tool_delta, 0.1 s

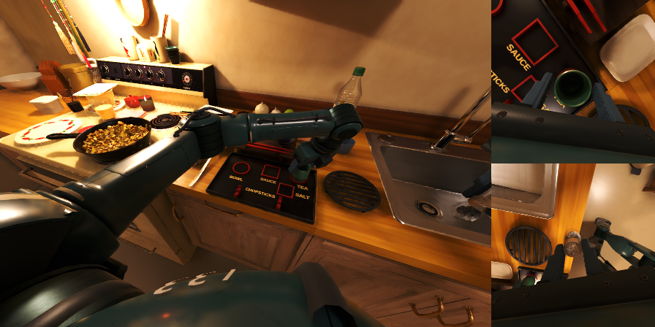R 410 235 165, 0 100 1, 8 1 -100, 28. L 183 367 391, -12 94 32, 94 0 35, 65. Base. Head 20 42. Camera 421, 0 67 74, 100 0 0

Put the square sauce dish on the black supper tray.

R500500500500500500491 L517497467500500501500
